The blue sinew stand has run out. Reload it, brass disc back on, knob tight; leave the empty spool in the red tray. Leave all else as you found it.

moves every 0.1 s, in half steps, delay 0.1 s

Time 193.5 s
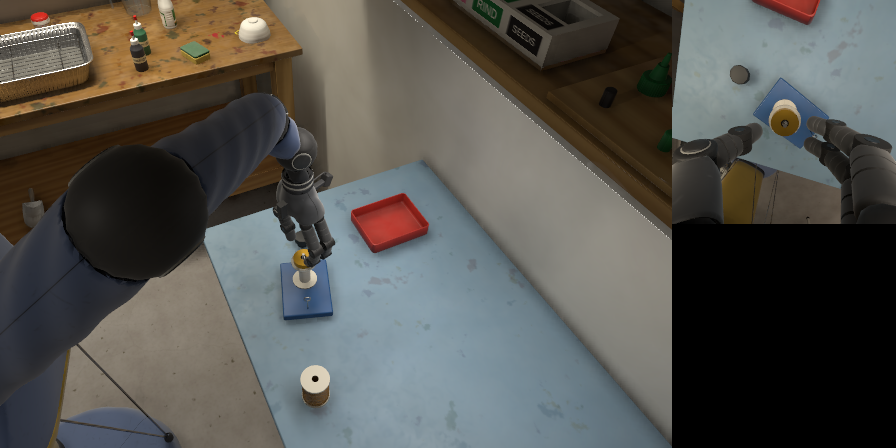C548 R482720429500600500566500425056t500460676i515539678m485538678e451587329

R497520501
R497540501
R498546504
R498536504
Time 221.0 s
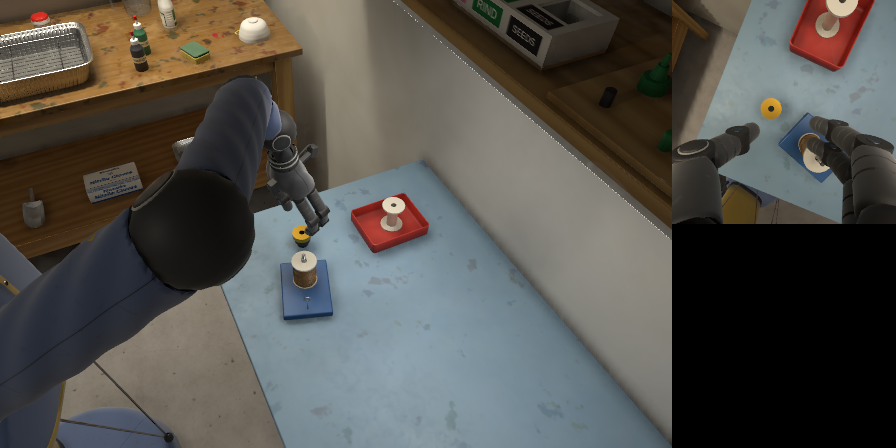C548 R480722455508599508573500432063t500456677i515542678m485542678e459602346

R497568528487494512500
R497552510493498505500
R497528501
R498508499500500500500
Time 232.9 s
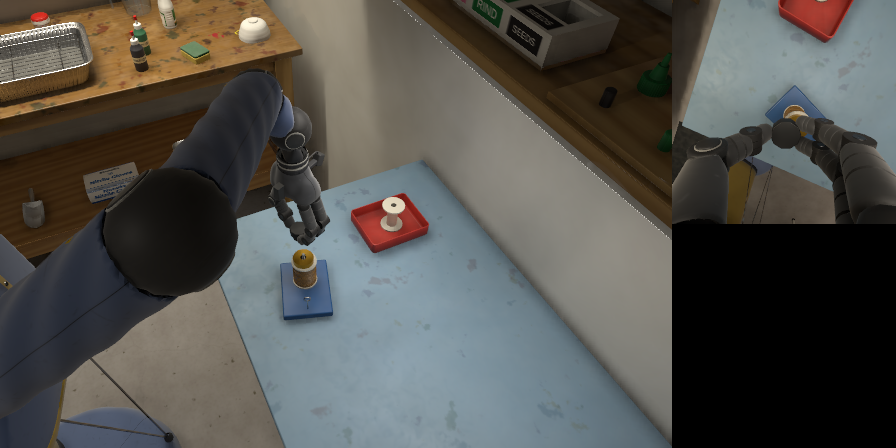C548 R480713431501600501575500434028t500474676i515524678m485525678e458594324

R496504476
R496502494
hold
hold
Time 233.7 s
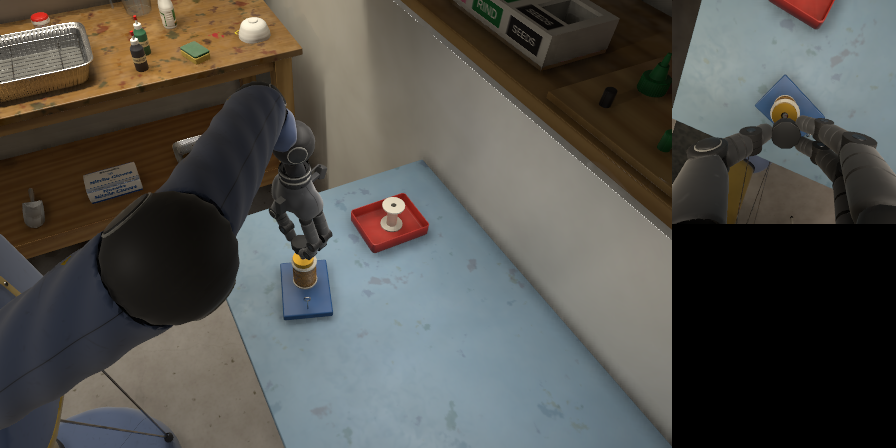C548 R482715429500600500575500434028t500474676i515524678m485525678e459595324

R500522504
R499520502
R497520501
R496518503
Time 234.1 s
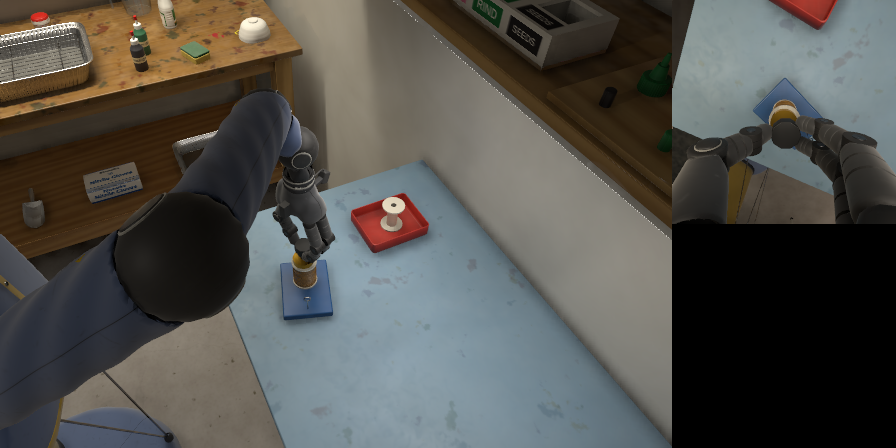C548 R483720429500600500575500434028t500474676i515524678m485525678e461598325

R496512503
hold
hold
R499502502500542500500
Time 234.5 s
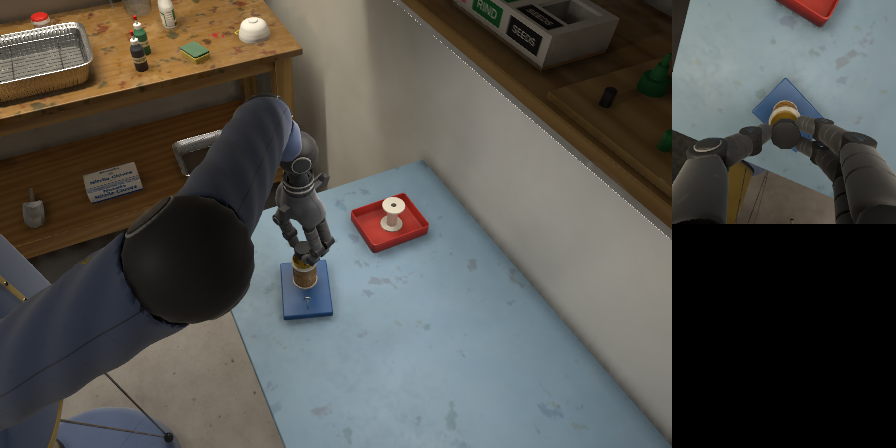C548 R482722429500600500575500434028t500474676i515524677m485525677e461598325

R499502502500586500500
R502504501500602500500e530542499
R502504501500602500500
R500504500500604500500
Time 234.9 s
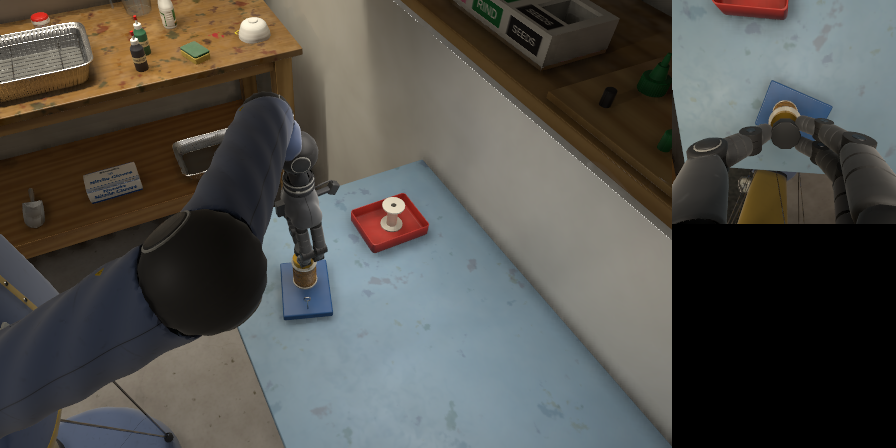C548 R482722429500600500527500404028t500474676i515524677m485525677e466604324

R500504500500604500500
R500504500500604500500e524542501
R500504500500604500500
R500504500500602500500
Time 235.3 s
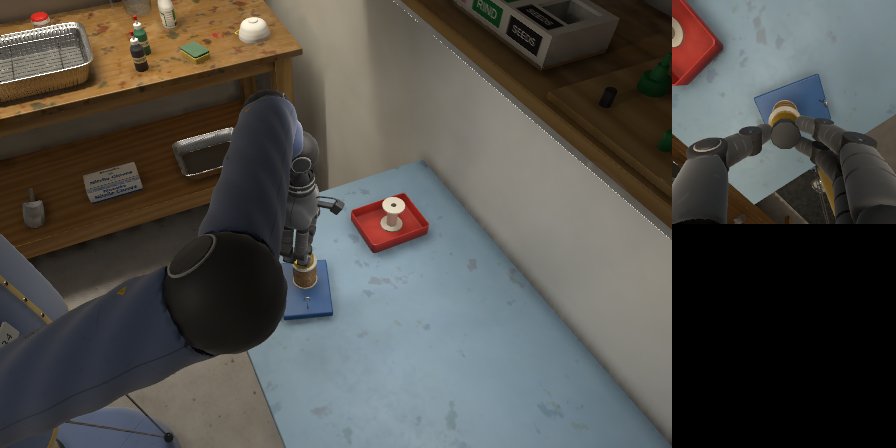C548 R483722429500600500453500412028t500474676i515524677m485525677e470611323

R501504498502600501500
R501504498500600500500e521538499
R501504498500598500500
R500504500500598500500
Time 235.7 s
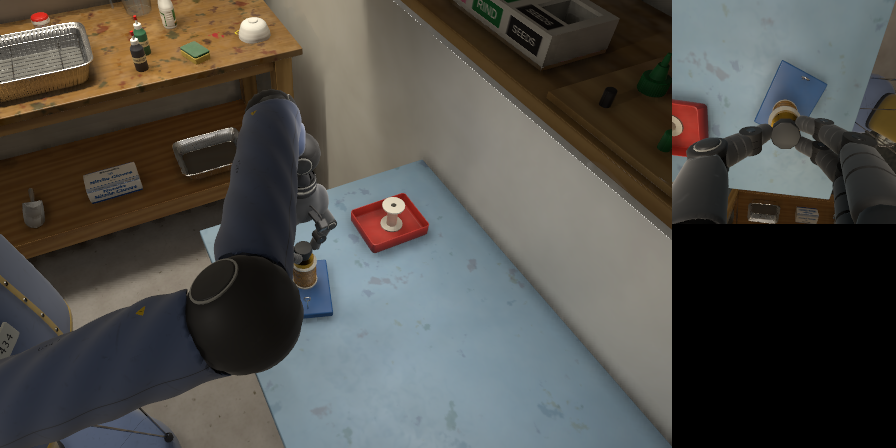C548 R483722429500600500406500467028t500474676i515524677m485525677e473617321

R499504497500596500500e510522503
R499504497500594500500e499498506
R498504499500592500500e502504505
R498504499500590500500
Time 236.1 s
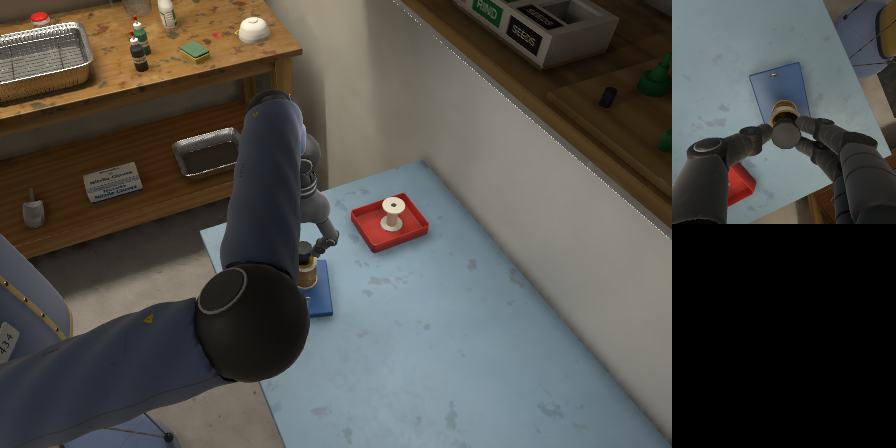C548 R483722429500600500407500536028t500475676i515524677m485526677e474618320

R498504499500590500500e504512504
R498504499500594500500e498498508
R498504499500596500500
R498504499500596500500e512524504
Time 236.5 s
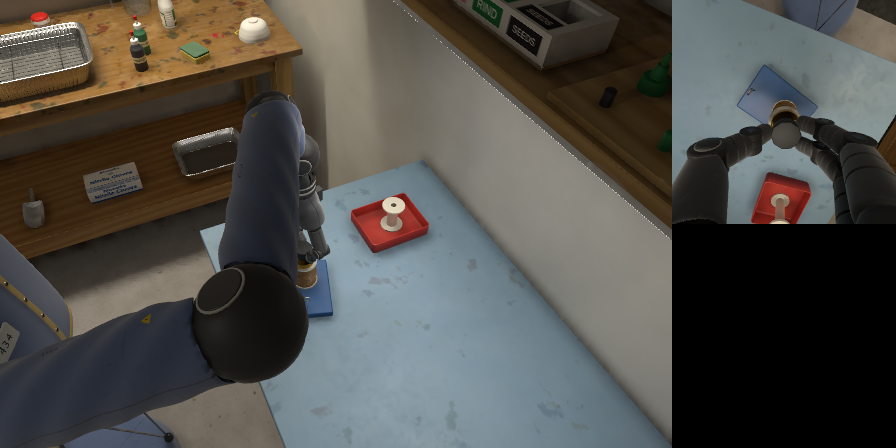C548 R483722428500600501449500586028t500475676i515525677m485526677e474618320

R498504499499596502500e500500509
R497504501500592500500e500500509
R497504501500590500500
R498504499500592500500e513530504
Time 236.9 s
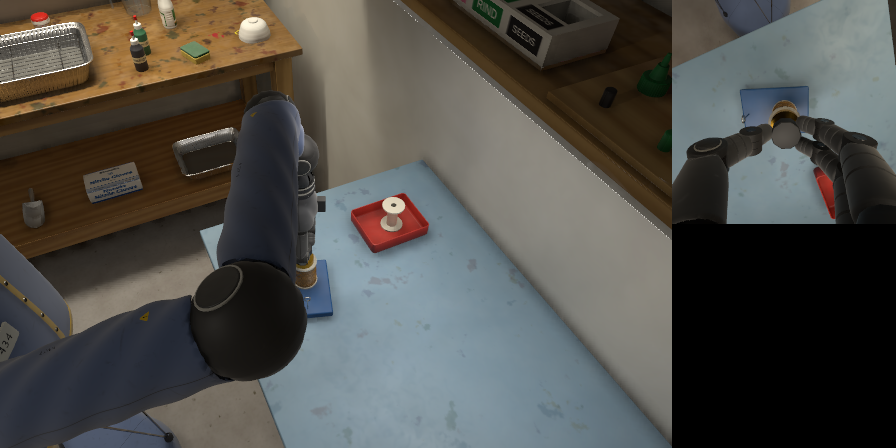C548 R482722428500600501516499599028t500475676i515524677m485525677e474619320

R500504500499592502500e500502509
R499504502500592500500e497498510
R497504501500588500500
R500504500500562500500
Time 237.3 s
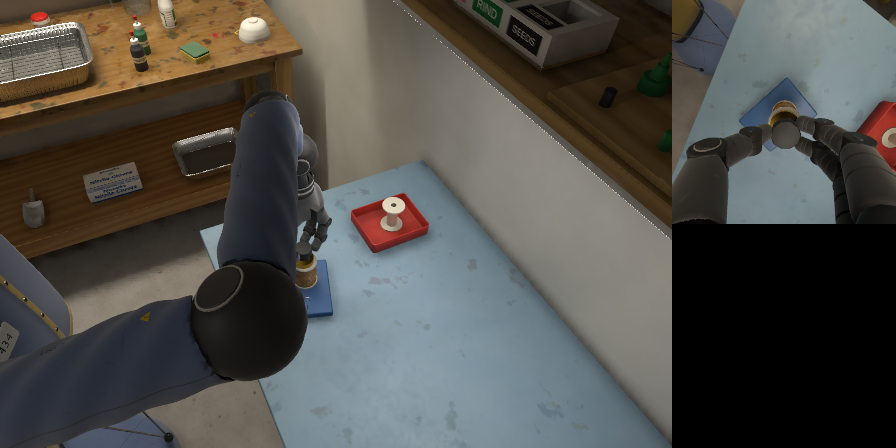C548 R482722429500600500574499568028t500474676i515524677m485525677e474619320

hold
hold
hold
R500502500t500514495i500488496m500488496e499496506
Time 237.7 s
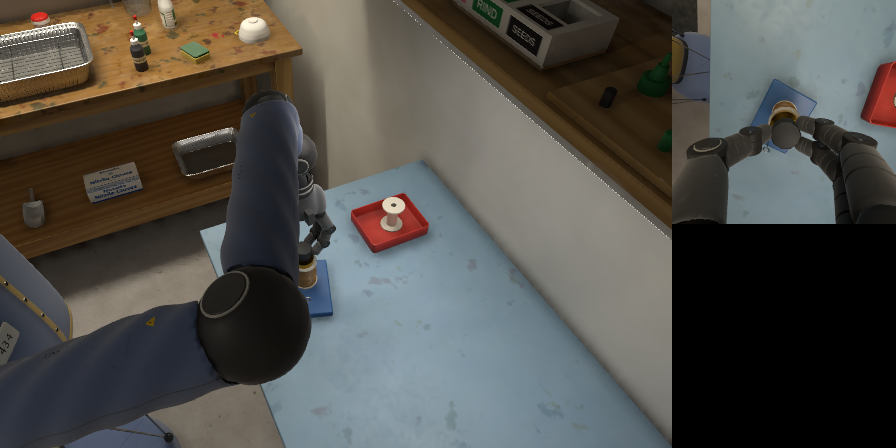C548 R482722429500600500585499553028t500474676i515524677m485525677e474620320

R500500500t500502500i500498500m500498500e494486508
Rt500499500i500501500m500501500e492486507
R498500499500494500500t500498500i500503500m500503500e492488507
R499502497500460500500t500497500i500504500m500504500e492486507
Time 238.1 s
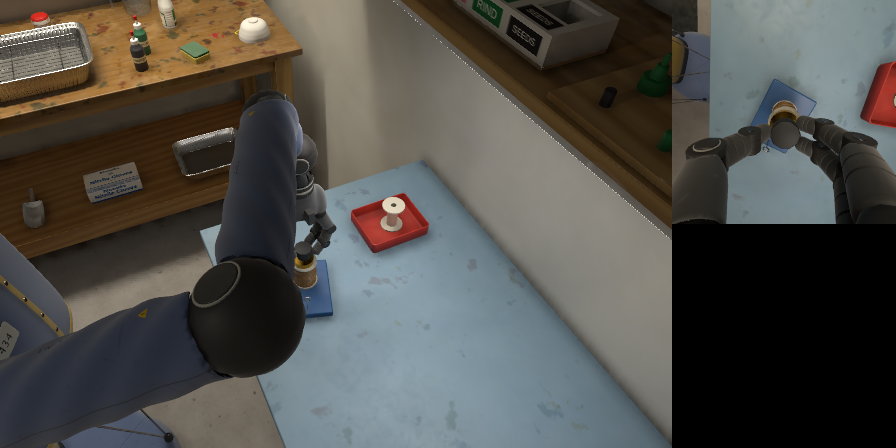C548 R482722429500600500585500553032t500472676i515526678m485527678e472615321

R501502498500424500500t500496500i500505500m500505500
R499498502500406500500t500495500i500505500e490482511
R498498504501402498500t500497500i500504500
R496498503499402497500i500502500
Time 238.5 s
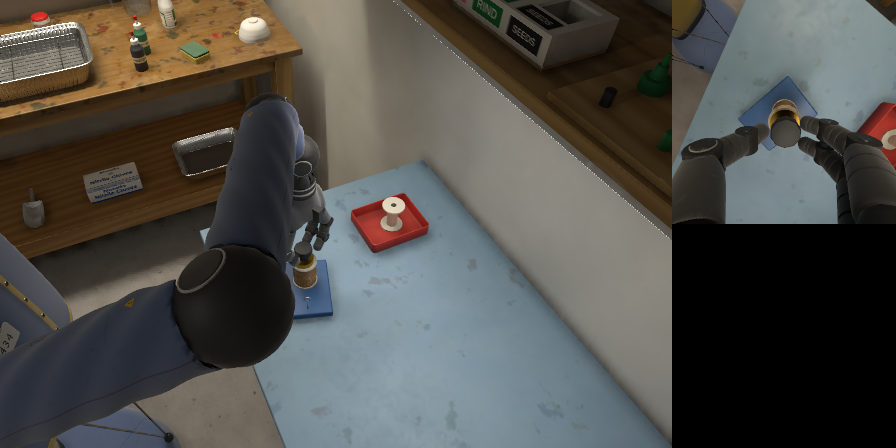C548 R483722428499600500544500590042t500467676i515531678m485531678e469609321

R497500501498402499500e486480515
R499500502500402500500
R499500502500406500500t500499500m500501500e485480513
R500500500501412498500e492490512
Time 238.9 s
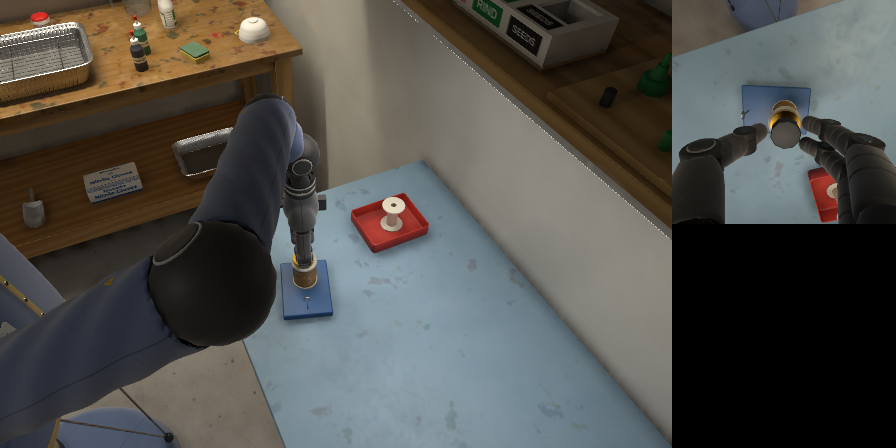C548 R483722429499600500472500596043t500467676i515532678m485532678e464602323

R499498502501414498500
R498498504500408500500
R496500504498402499500
R496500503499400497500
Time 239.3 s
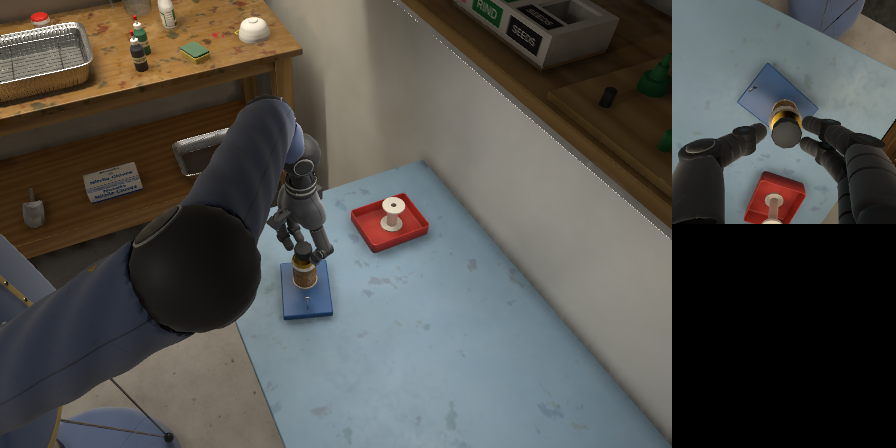C548 R483722429499600500418499558044t500466676i515532678m485533678e461598325

R496498503501398498500e481480520
R499500502500398500500
R498500504500398500500e479478525
R496500504500396500500
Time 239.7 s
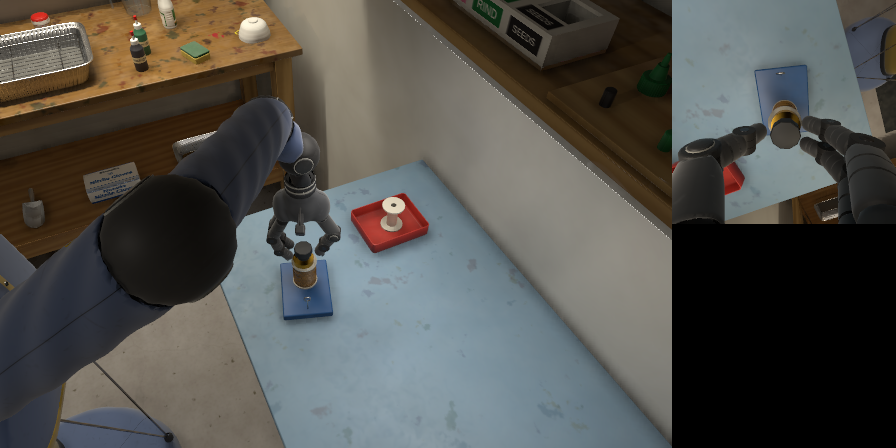C548 R483722429500600500401500485044t500466676i515532678m485533678e455591328

R496498503501398498500
R496500503501398498500e476480526
R496500503500398500500
R496498503500398500500
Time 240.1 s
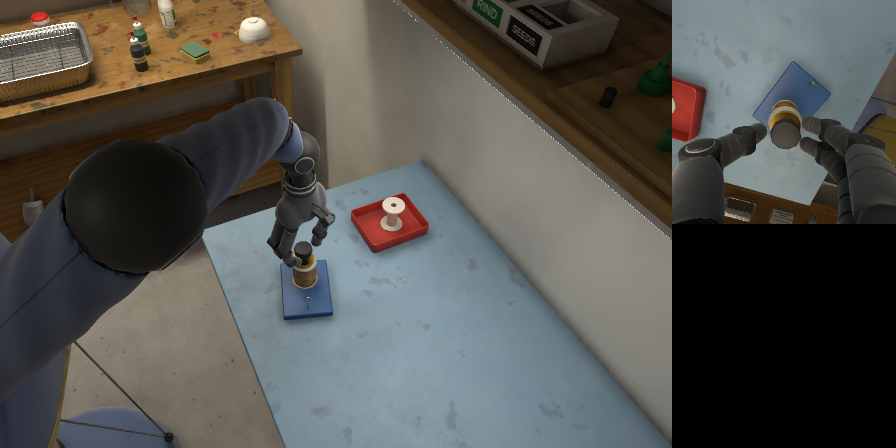C548 R483722429500600500439500421044t500466676i515532678m485533678e448584333

R496500503501396498500e474480529
R496500500501396498500
R496498500501394498500
R496498503500394500500e470484537
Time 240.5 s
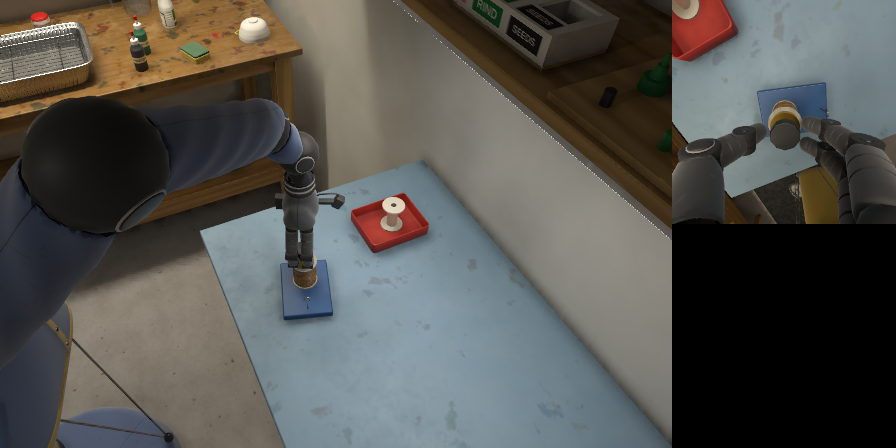C548 R483722429500600500512500401044t500466676i515532678m485533678e440577338

R497500501500392500500
R495500502500394500500
R496500500501394498500
R497500501501392498500e470490543
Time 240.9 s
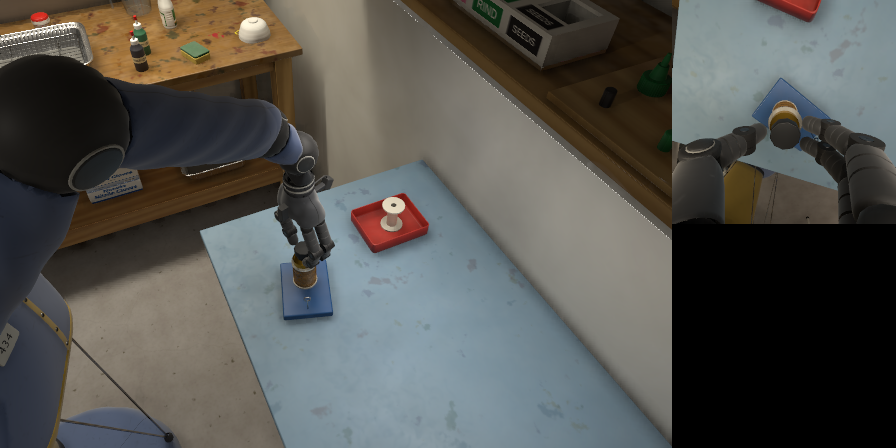C548 R482722429500600500580500440044t500466676i515532678m485533678e430572344

R498500499500394500500
R497498501500426500500
R497500501500468500500
hold
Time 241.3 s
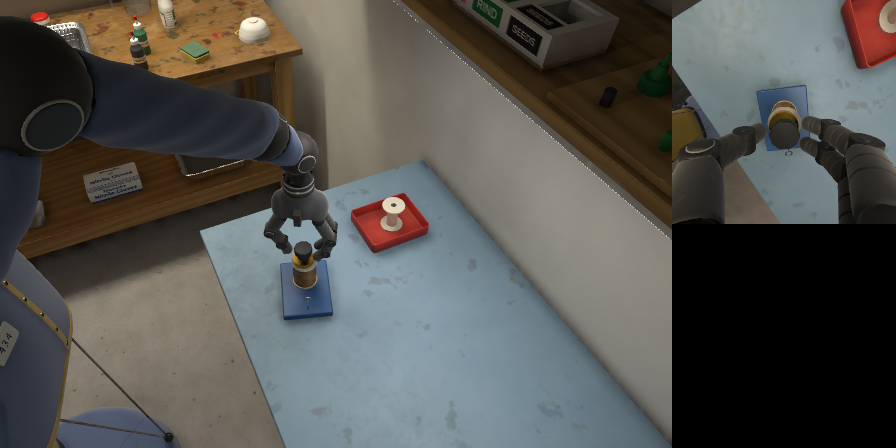C548 R482722429500600500600500499044t500466676i515532678m485533678e424569350

R498500499
hold
hold
Rt500504500i500496500m500496500
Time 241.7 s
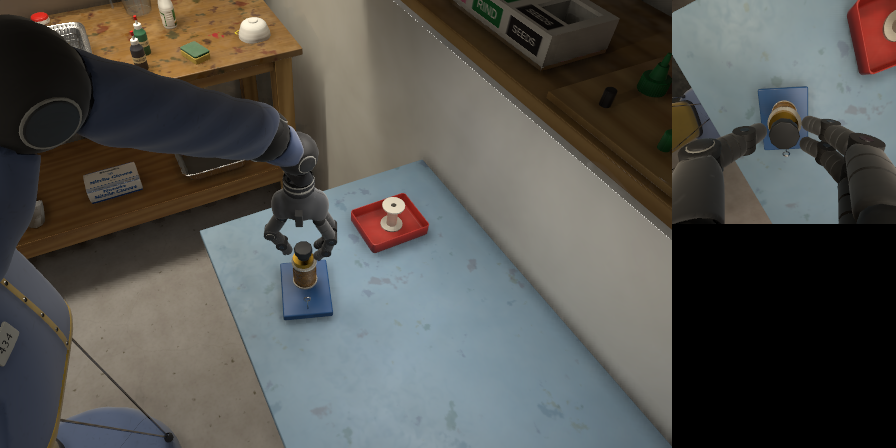C548 R482722429500600500600500500044t500466676i515532678m485533678e424569350

hold
Rt500504500i500496500m500496500
Rt500504500i500496500m500496500
Rt500504500i500496500m500496500
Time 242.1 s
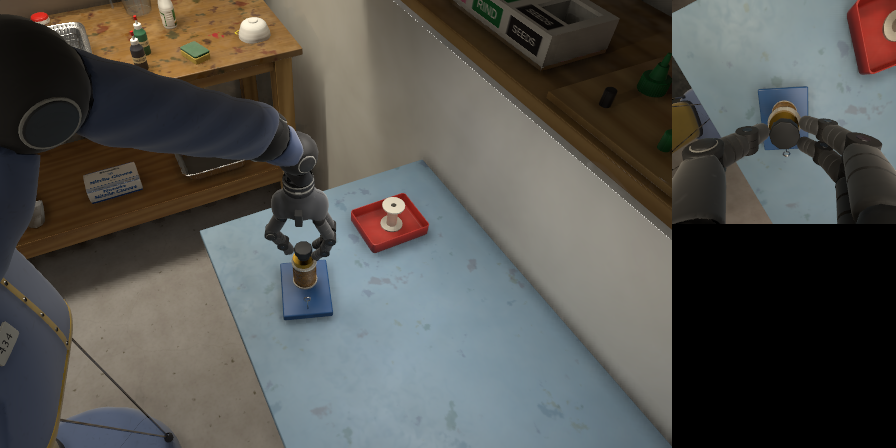C548 R482722429500600500600500499036t500470676i515528678m485528678e424569350

Rt500499500i500496500m500496500
Ri500496500m500496500
Rt500502500i500499500m500499500
Rt500513497i500493498m500493498
Rt500522493i500486495m500485495
R497500501500514500500t500526490i500481493m500481493
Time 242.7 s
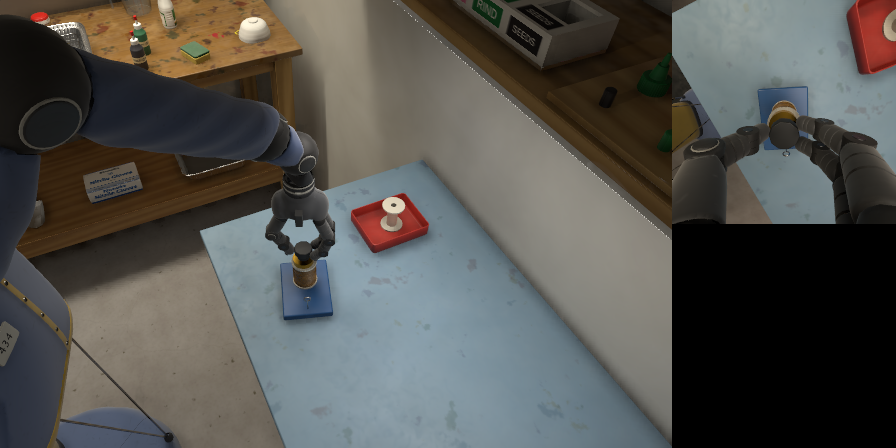C548 R482722429500600500600500499030t500472676i515525678m485525678e424569350

R499500502500554500500m500481493
R499502502500590500500t500525490i500480493m500479493
R499502502500606500500m500480493e556534477
R499500502500608500500
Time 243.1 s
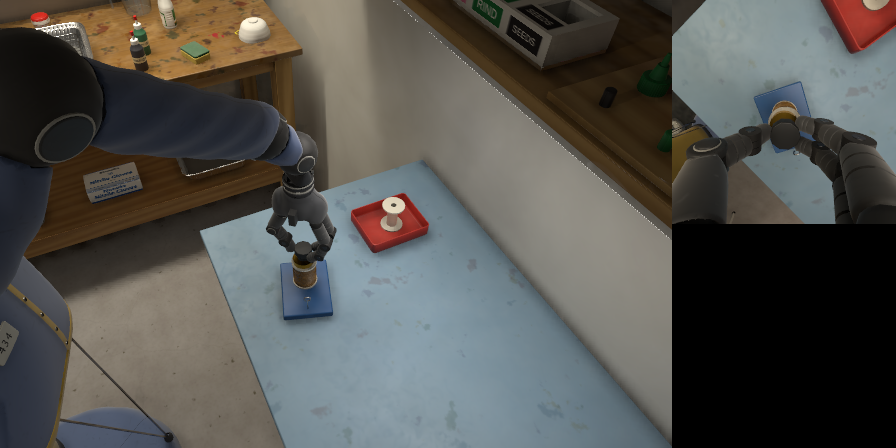C548 R482722429500600500589500455028t500473676i515524677m485524677e431572344

R499502502500606500500
R498502499500608500500e554540478
R498500499500608500500
R497502501500606500500
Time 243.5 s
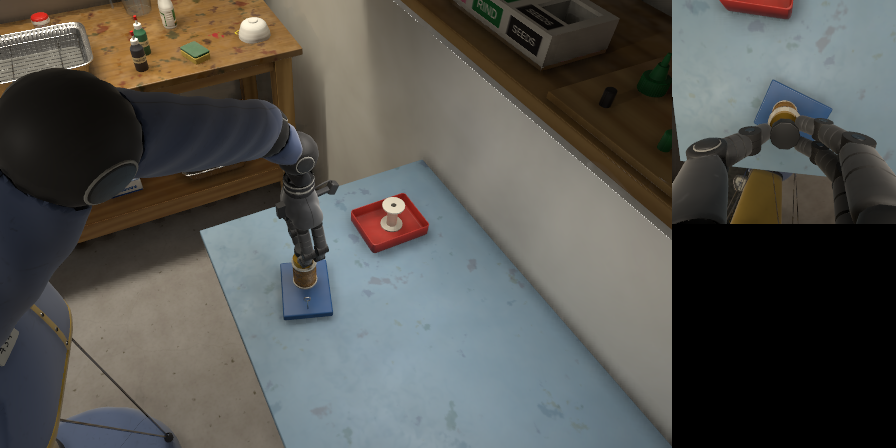C548 R483722429500600500530500405028t500473676i515523677m485524677e440577337

R498502499500606500500e551544483
R498502499499606502500
R497502501499604502500e547544488
R497502501500602500500
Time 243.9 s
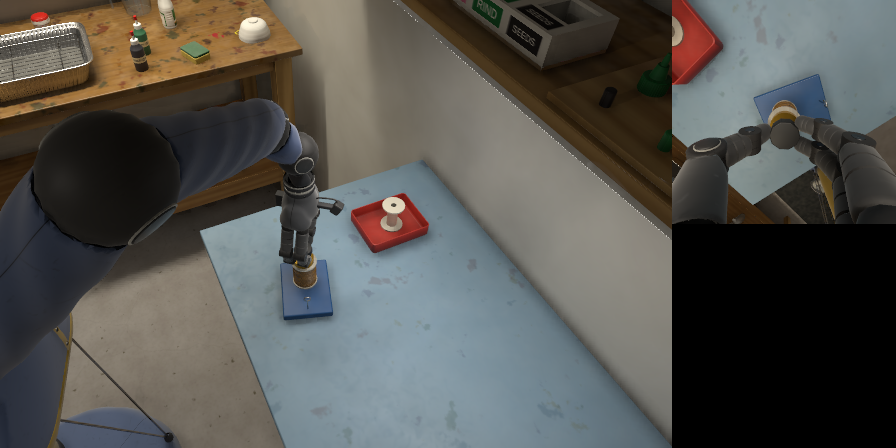C548 R483723429500600500453500412028t500473676i515523677m485524677e448584332

R498502499500602500500
R498502499500602500500e541544489
R498502499500604500500
R497502501500602500500e538544492
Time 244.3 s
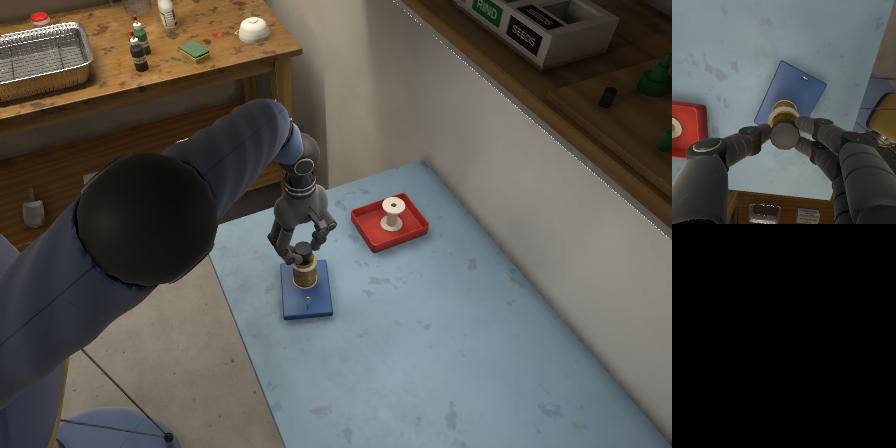C548 R483723429500600500405500468028t500473676i515523677m485524677e456591328

R497502501499602502500
R497502501499602502500e536546496
R497502501500602500500
R497502501500604500500e531544496
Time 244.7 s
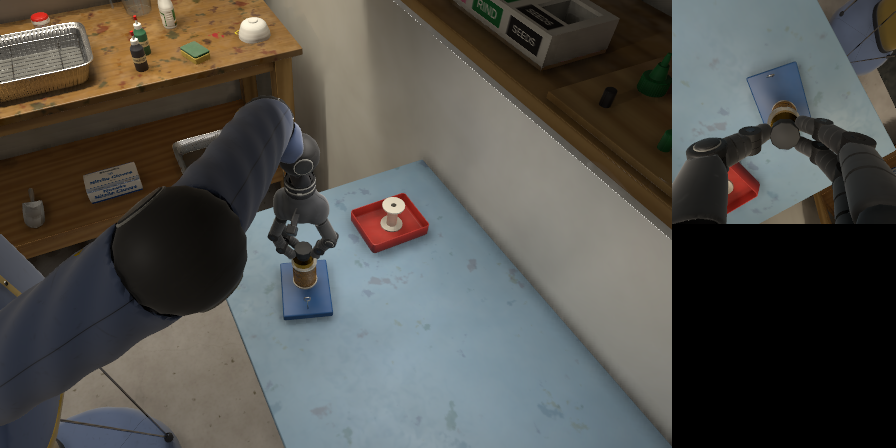C548 R483723429500600500410500543028t500473676i515524677m485525678e462599324

R497502501500602500500
R497502501500600500500
R497502501500598500500e527542500
R497502501500598500500
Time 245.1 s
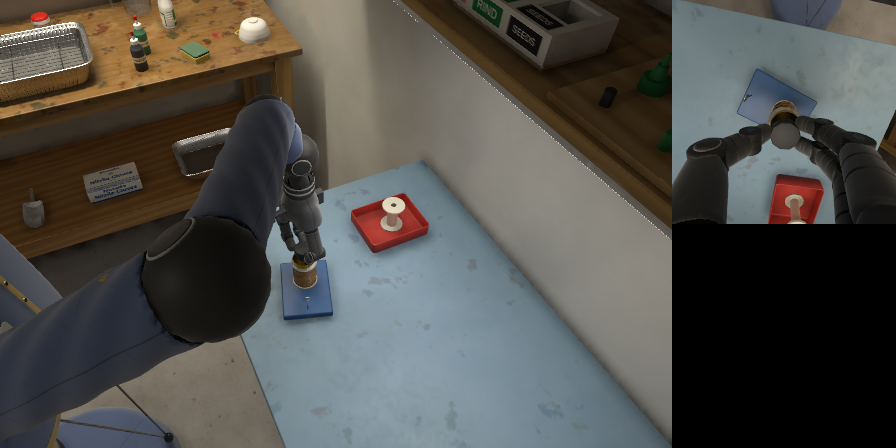C548 R482723428500600500464500593028t500474676i515524677m485525678e467606322

R497502501500598500500e523538503
R499502502499598502500
R499502502499596502500e521538504
R499502502500598500500
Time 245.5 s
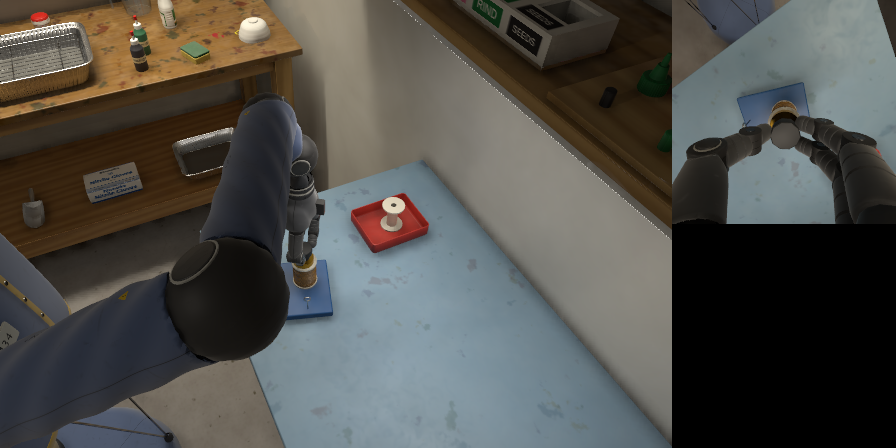C548 R482723429500600500535500594028t500473676i515524677m485525678e471612321

R499502502500600500500
R500502500500584500500e516532504
R500502500500546500500
hold
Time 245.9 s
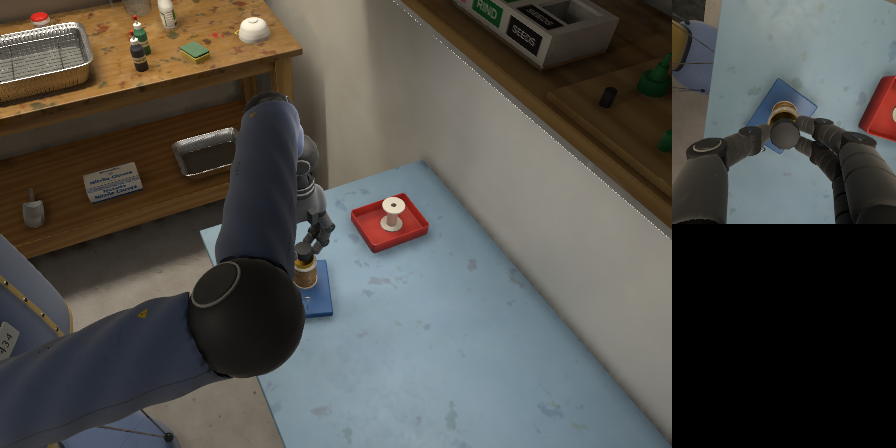C548 R482723429500600501584500554028t500473676i515524677m485525677e473617321

hold
R500500500t500522492i500484495m500483495e500500509
R500498500t500509497i500493498m500493498e493488510
Rt500499500i500501500m500501500e490484511
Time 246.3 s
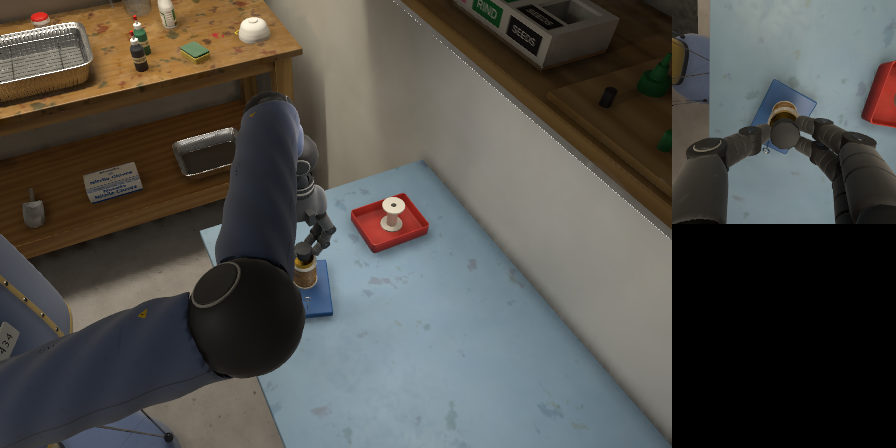C548 R482723429500600501585500552029t500473676i515524678m485525678e472615321

R498500499498492499500t500498500i500502500m500502500e493486510
R498500499498458499500t500498500i500503500m500503500e490484511
R498500499501422498500t500497500i500503500m500504500
R497500501501404498500t500495500i500506500m500505500e487480509
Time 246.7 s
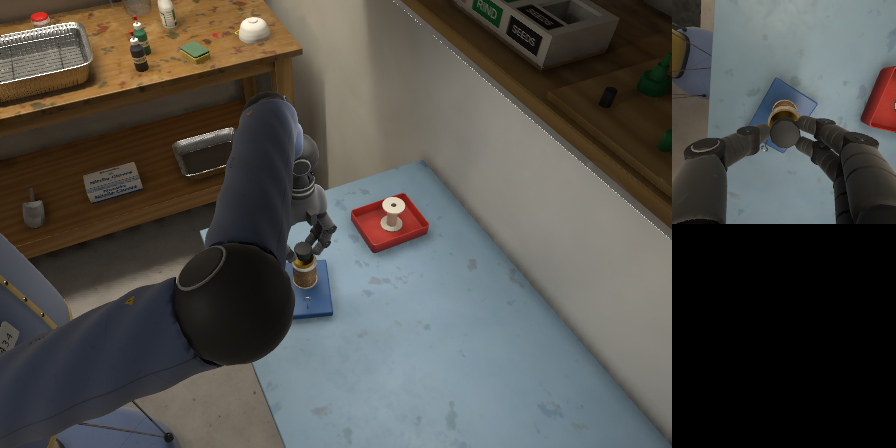C548 R482723428500600500573500568035t500470676i515528678m485527678e469610321

R497498501500400500500t500496500i500506500m500504500
R496498503500402500500t500498500m500503500e486478515
R499500502500408500500i500501500
R499498502501414498500
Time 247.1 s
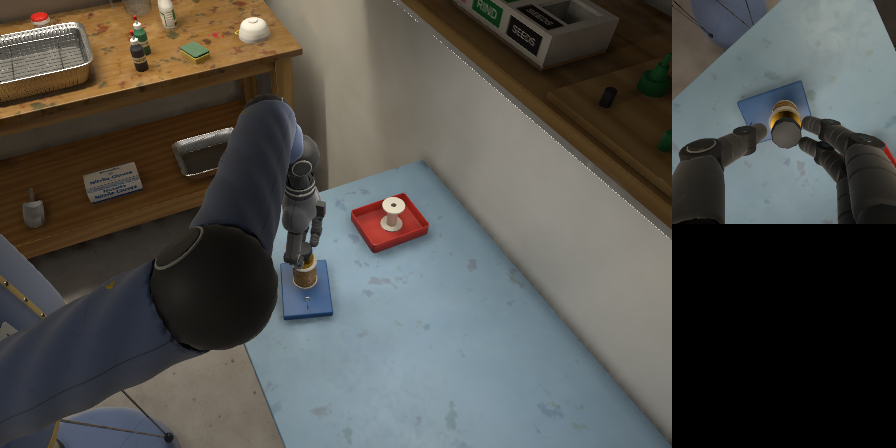C548 R482723428499600500509500600044t500466676i515533678m485532678e465603323

R498500504501414498500e498498513
R499500502498410499500
R498500504498402499500
R498498504501400498500e484482519
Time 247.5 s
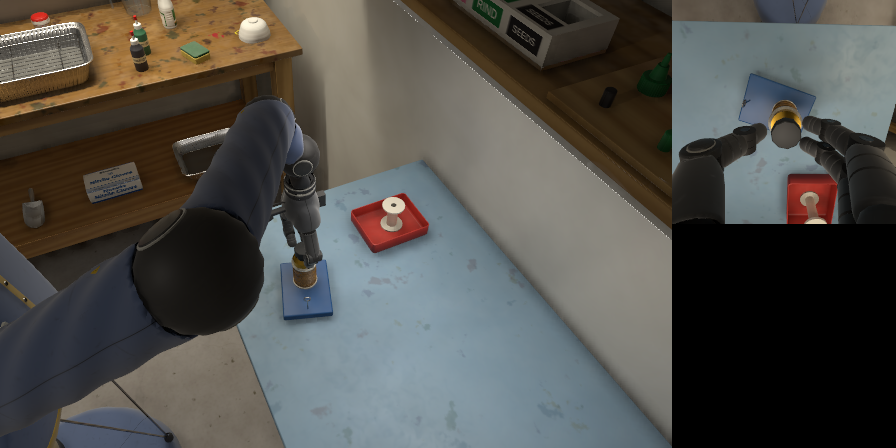C548 R483723428499600500446500584044t500466676i515533678m485532678e462599325

R496498503501398498500
R497498501500398500500e479478523
R498500504500398500500
R498500504501398498500e478478527
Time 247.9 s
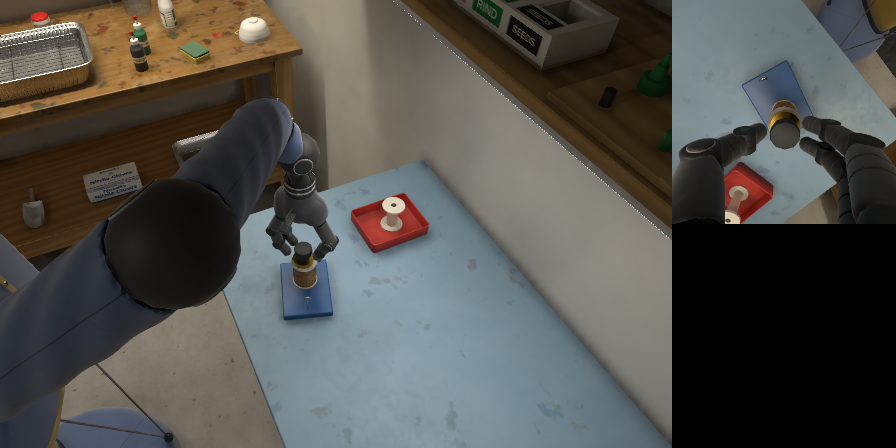C548 R483722429499600500403499523044t500466676i515533678m485532678e456592328

R496500503501398498500
R496498503501398498500
R496500503500398500500e476480530
R496500503500398500500
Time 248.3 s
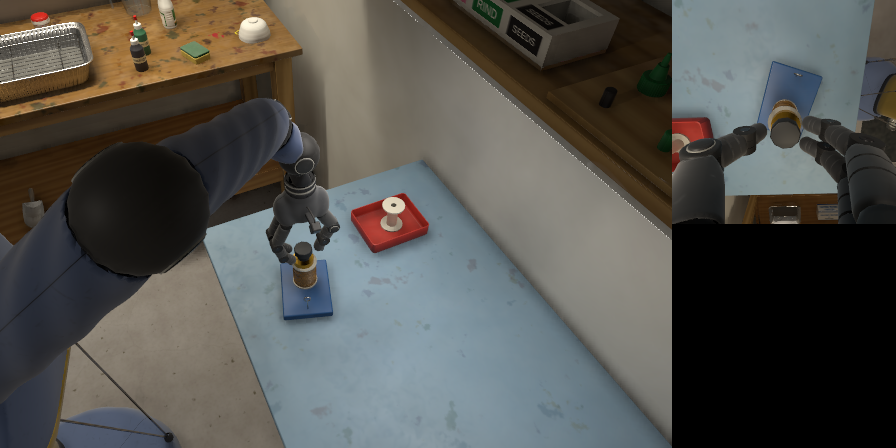C548 R483722429500600500414500449044t500466676i515533678m485532678e449584332

R496500503501396498500
R495500502501394498500e472482533
R496500500501394498500
R496498503501392498500
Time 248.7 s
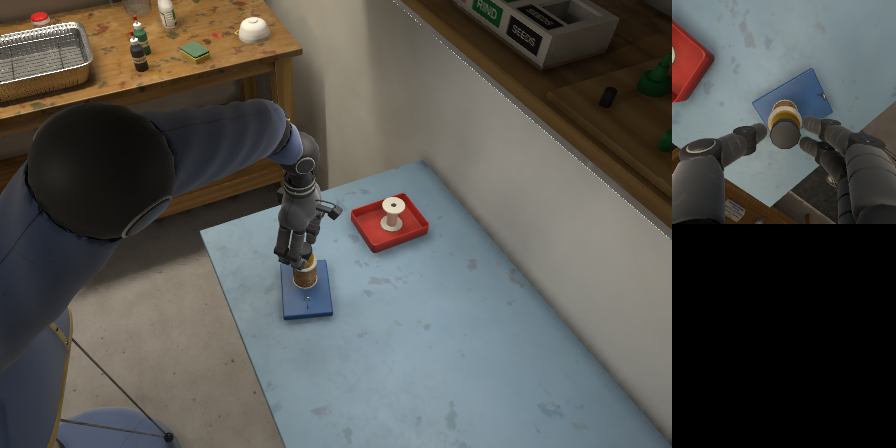C548 R483723429500600500475500403044t500466676i515533678m485532678e440578337

R496498503500392500500e469486540
R496498503500394500500
R496500500501394498500
R496500500501394498500
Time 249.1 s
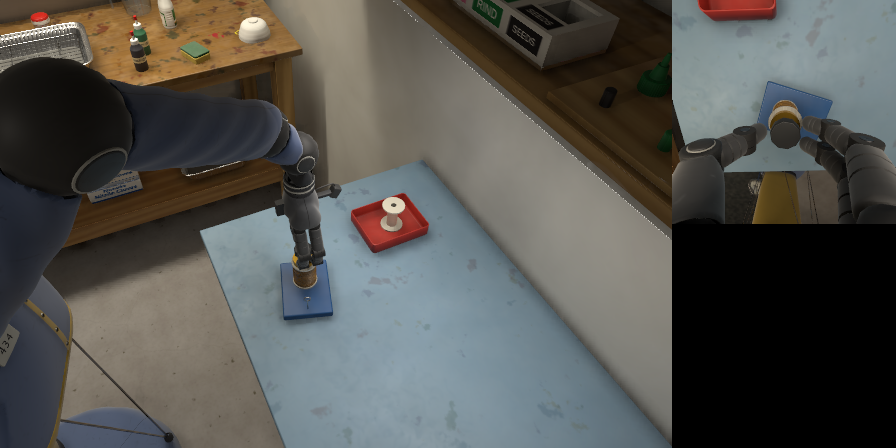C548 R482722429500600500552500415044t500466676i515533678m485532678e431572344

R497500501500394500500e470492546
R497500501498392499500
R497498501501396498500
R496500500500430500500
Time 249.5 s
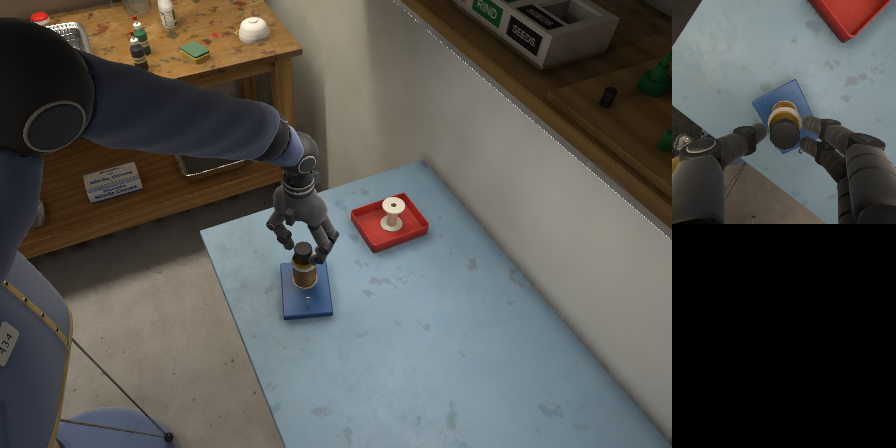C548 R482723429500600500598500478044t500466676i515533678m485532678e421568352

R498500499500472500500
hold
hold
Rt500502500i500497500m500498500
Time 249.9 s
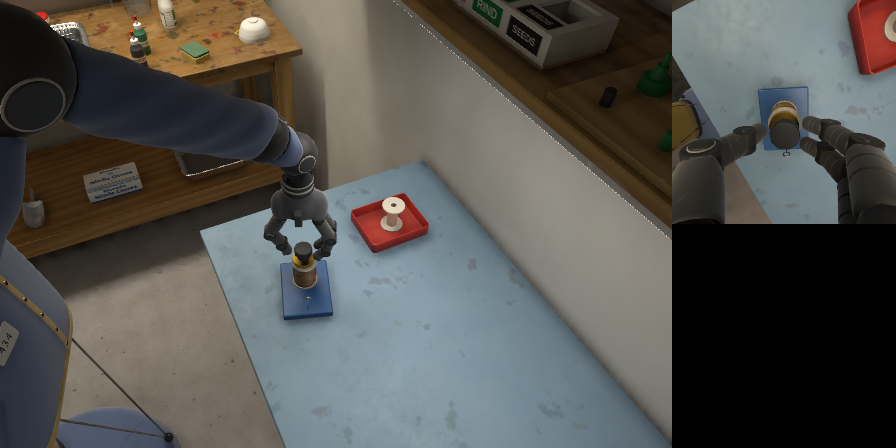C548 R482723429500600500600500500044t500466676i515533678m485532678e420567353

Rt500505500i500495500m500495500
Ri500495500
Rt500505500i500495500m500495500
Rt500505500i500495500m500495500
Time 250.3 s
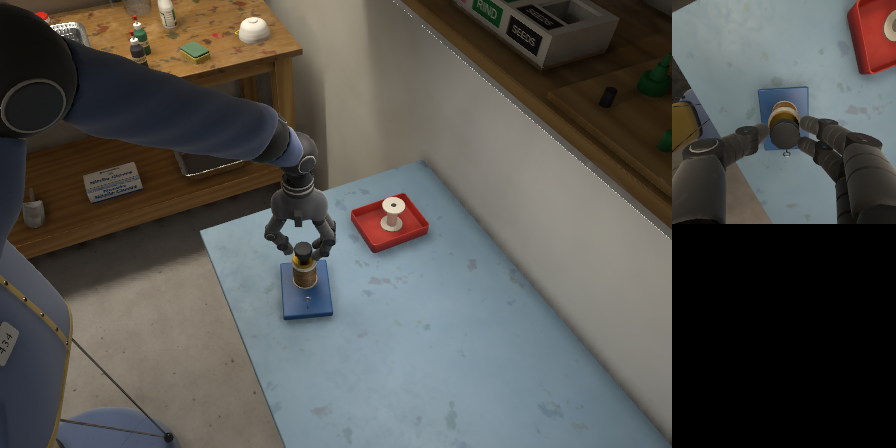C548 R482722429500600500600500499035t500470676i515528678m485528678e420567353

Rt500499500i500495500m500495500
Rt500499500i500495500m500501500
Rt500508497i500495498m500495498
Rt500520494i500489496m500488496
Rt500523492i500485495m500484495
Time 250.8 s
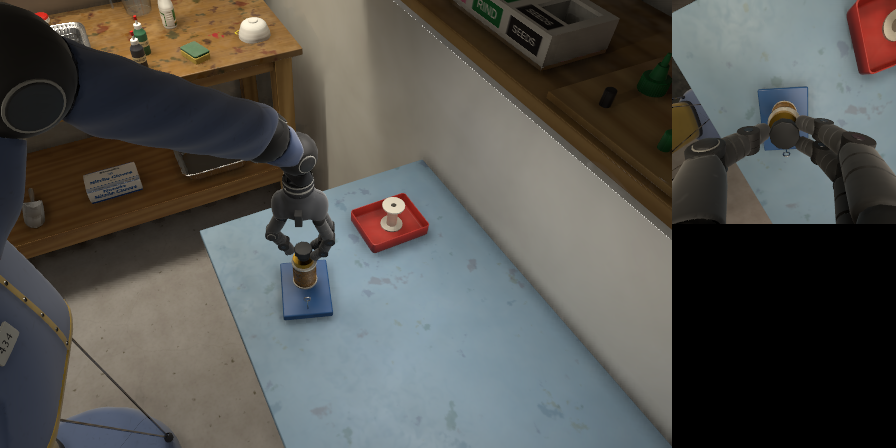C548 R482723429500600500600500499030t500473676i515525678m485526678e420567353

R497500501500502500500t500519494i500487496m500486496
R499500502500536500500
R499502502500578500500
R499502502500602500500t500519493i500486495m500485495
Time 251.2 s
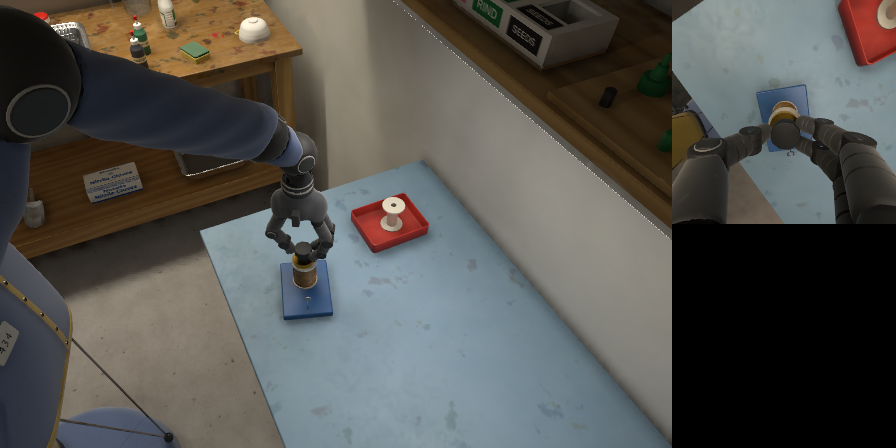C548 R482723429500600500596500472029t500474676i515524678m485526678e424569350

R499502502500608500500t500521492i500484495m500483495e558532473
R499502502500608500500t500525489i500481493m500480493
R499502502500608500500e557538475
R499502502502608501500
